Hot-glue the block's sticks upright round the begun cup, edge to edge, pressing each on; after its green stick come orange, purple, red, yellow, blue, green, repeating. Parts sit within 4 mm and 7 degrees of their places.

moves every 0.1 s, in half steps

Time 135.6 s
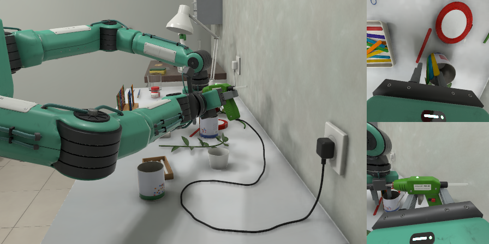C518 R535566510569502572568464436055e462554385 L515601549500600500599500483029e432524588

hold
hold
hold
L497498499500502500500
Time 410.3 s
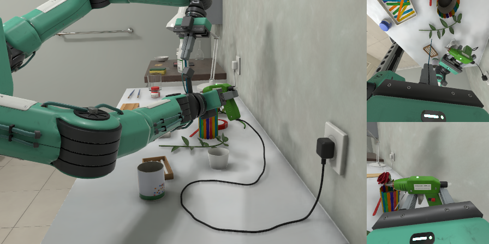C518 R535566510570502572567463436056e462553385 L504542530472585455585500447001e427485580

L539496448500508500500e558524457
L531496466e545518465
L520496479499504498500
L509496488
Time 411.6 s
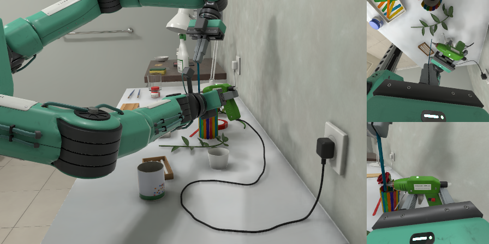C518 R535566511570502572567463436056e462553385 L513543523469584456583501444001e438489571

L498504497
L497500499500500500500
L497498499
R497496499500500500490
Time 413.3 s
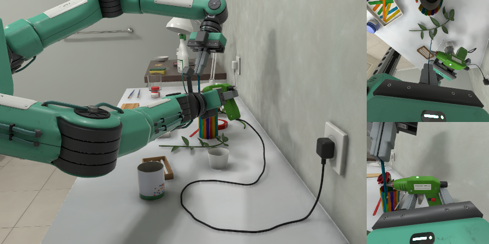C518 R535566510570502572567463436055e462553385 L513553523469584456583501444001e440493571

R497498499500500500491
hold
hold
hold
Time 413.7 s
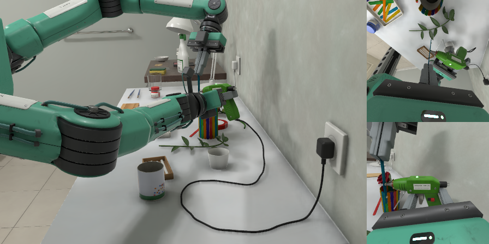C518 R535566511570503572567463436053e462553385 L513553523469584456583501444001e440493571

R496496498500498500503
L497500499
L496504500
R499496498 L484506512500498500500
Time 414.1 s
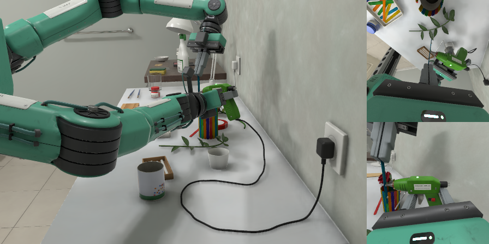C518 R535566511569503572568463436056e462553385 L512554523469584456583501444001e439493572

L474502531500494500500
L473496562500486500500
L477496585500476500500
L484516588500470500500
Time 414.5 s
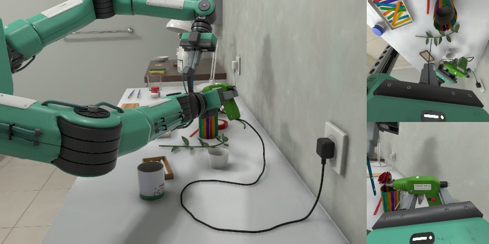C518 R535566511569503572568463436056e462552385 L508554538476584452590501456001e431494581

L487544577501468502500
L494572542501470502500
L503586512500474500500
L510580497500484500500
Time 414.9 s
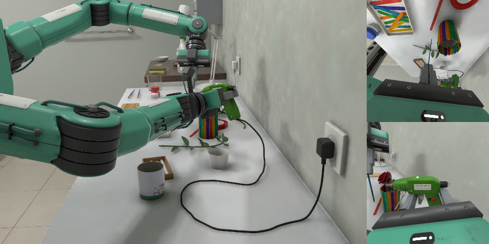C518 R535566511569503572568463436056e462553385 L507571546485584448597502476001e425501589

L516562495502492499500
L516544495e529516483
L511530496e527510482
L505514497500500500500
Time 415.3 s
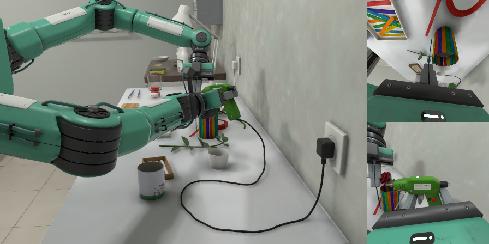C518 R535566511569503572568463436056e462552385 L511580546486584448597502478001e429504587

L501502497
hold
hold
hold
L498496501500512500500e521500484
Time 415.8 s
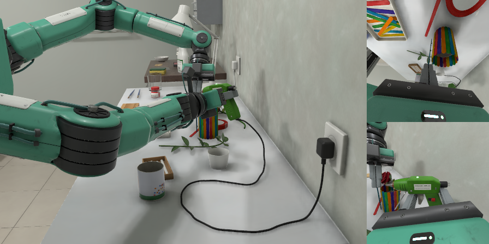C518 R535566511569503572568463436056e462552385 L511580546486584448597502477001e430505587

L498496504500524500500e530494471
L498496501500528500500e536494466
L498496501500528500500e535494464
L498496501500532500500e541492455
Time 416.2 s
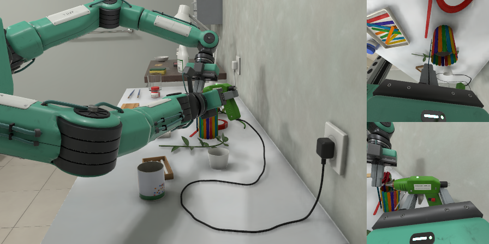C518 R535566511569503572568463436056e462552385 L511580547476584451591502459001e435502581

L498496501500536500500e543488447
L500498500500534500500e542490446
L500498500500528500500e537492449
L502500499502518499500
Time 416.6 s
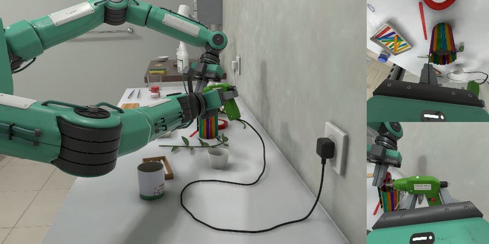C518 R535566510569503572568463436056e462552385 L512580547464584458578502437001e443499570

L502500499502508499500e519500473
L497502499500508500500e517500474
L496502500500510500500e517504477
L497500499e512506484
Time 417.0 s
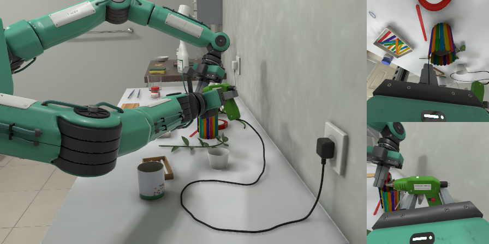C518 R535566511569503572568463436056e462552385 L512581547462584461574501432001e446498566

L497498499500502500500
L497496499
hold
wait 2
L497498499
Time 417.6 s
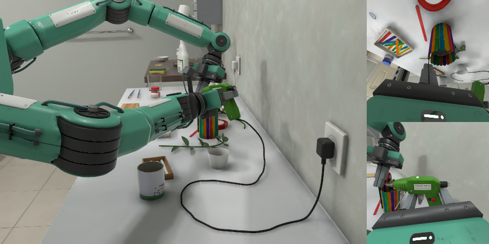C518 R535566511569503572568463436056e462552385 L512581548462584461573502432001e446498565

L498500501502498499500
L499500503502496499500
L498500501499496498500
L500502500499490498500
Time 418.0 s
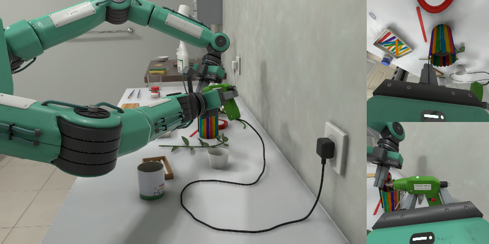C518 R535566511569503572568463436056e462552385 L512582548463584460575501434001e446498566

L502502499500482500500
L501502497500474500500e491514521
L501504497500472500500e483518531
L501504497500470500500e481516532
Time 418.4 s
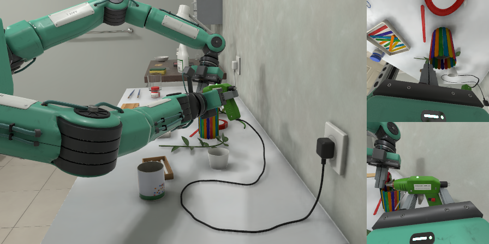C518 R535566511569503572568463436056e462553385 L513583548470584454585501447001e443499571

L502504496502468499500e478516534
L502502496502468499500
L501502497500468500500e478514529
L501500497500474500500e479518528
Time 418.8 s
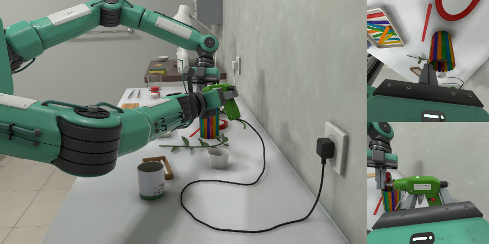C518 R535566511569503572568463436056e462552385 L514584548482584449595502469001e437501579

L499500498500480500500
L500498496500488500500
L498496497500494500500
hold
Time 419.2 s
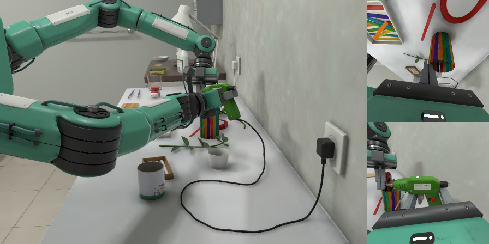C518 R535566511569503572568463436056e462552385 L514584548487584447598502479001e434502582

hold
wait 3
L499498498500500500529
hold
hold
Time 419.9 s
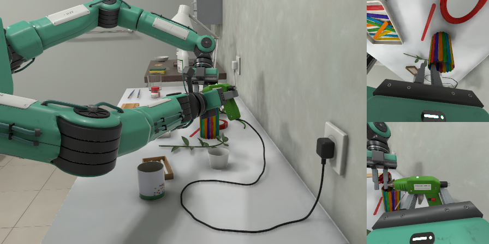C518 R535566511569503572568463436056e462552385 L514584548487584447598502479026e434502582

hold
L496498498503500498500
L497500499505500497500
L497502499512500497500
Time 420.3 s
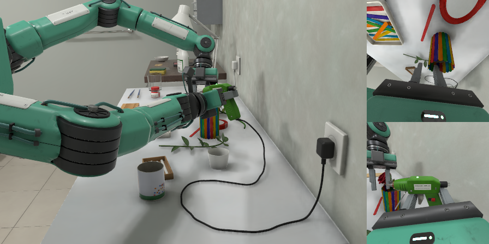C518 R535566511569503572568463436056e462552385 L514585548488585449598501479030e434501582

L499508498520498495500e501494495
L499512498528498493500e503492494
L498514501533500493500
L500512500534500492500
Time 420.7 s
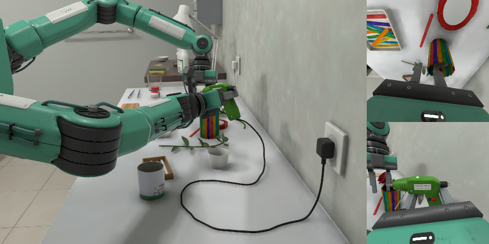C518 R535566511569503572568463436056e462553385 L514588548492594466598501480030e434497580

L501512502534498492500
L499512503535498493500e515478473
L499512503535498493500e519486473
L498522501528500493500e522490471
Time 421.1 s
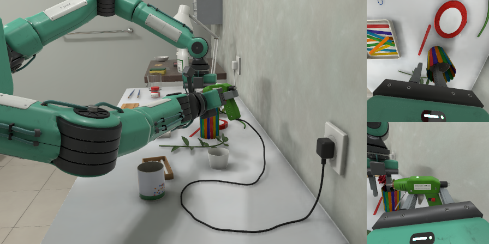C518 R535566510569503572568463436056e462552385 L515591549497599488598500481030e436491575

L499540498518500494500e525502472
L497546499508500498500
L498536501504500500500
L497520499
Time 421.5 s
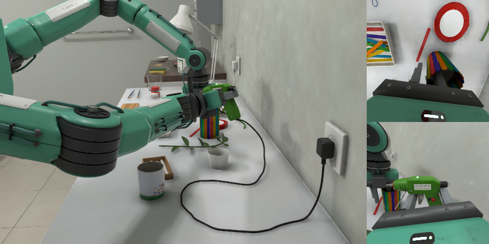C518 R535566511569503572568463436056e462552385 L515600549500600500598500481030e440492571

hold
L498498497
L499498498500500500477
L497498499
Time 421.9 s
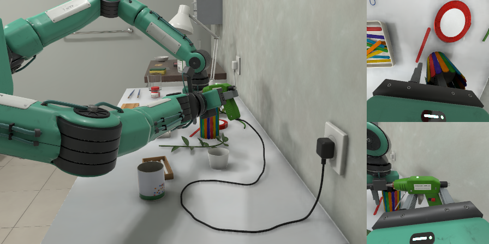C518 R535566511569503572568463436056e462552385 L515601549500600500598500481030e440493570

hold
hold
hold
hold
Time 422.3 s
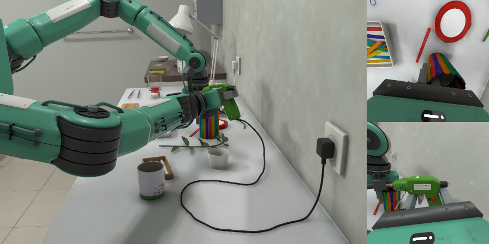C518 R535566511569503572568463436056e462552385 L515601549500600500598500481007e440493571

hold
hold
hold
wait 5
L499496498500500500513
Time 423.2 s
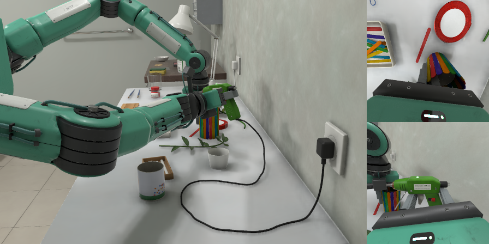C518 R535566511569503572568463436056e462552385 L515601549500600500598500481007e440493571

hold
hold
hold
L497492499
L497480499
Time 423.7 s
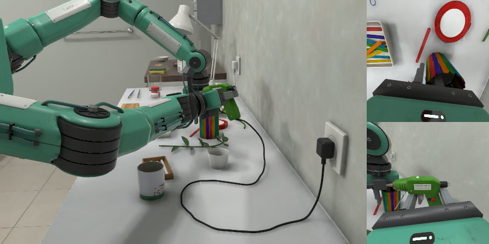C518 R535566511569503572568463436056e462552385 L515601549500600500598500481020e440493571

L496456498e488494511
L498428497e479490519
L497410499500496500532e475476512
L497400499500492500500
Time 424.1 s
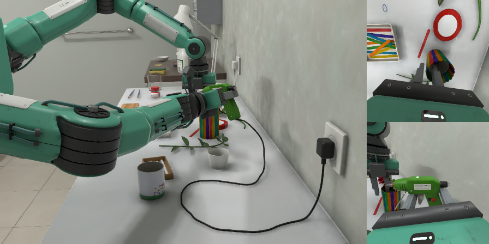C518 R535566511569503572568463436056e462553385 L515587549500600500598500482030e435488574

L487400501500488500500
L469406506500484500500
L444430519500484500500
L420462530500486500500
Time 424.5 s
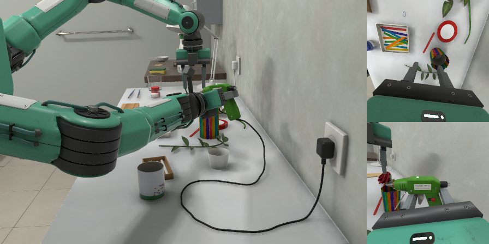C518 R535566510569503572568463436056e462553385 L508568551501600500600499493052e424479578

L407486535500486500500e425484546
L401496536500486500500e420490546
L400498535501486502500
L400498535501486502500
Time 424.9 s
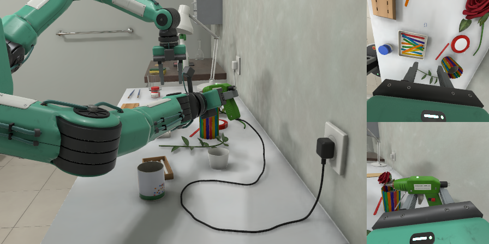C518 R535566511569503572568463436056e462553385 L491567558501600500600499502052e405477590

L404500534501488502500
L411500533501488502500
L427500526500490500500
L450498517500494500500e454514517
